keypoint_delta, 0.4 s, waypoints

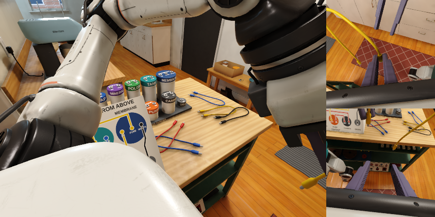R 328 234 9, -33 69 64, 89 0 46, 56. L 220 180 97, 56 77 -31, -48 0 -88, 12. Base. Head 59 36. Camera 519, 0 59 81, 100 0 0

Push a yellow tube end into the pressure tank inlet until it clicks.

R500500500500500500500500500 L500500500506500511494500489 B517500500
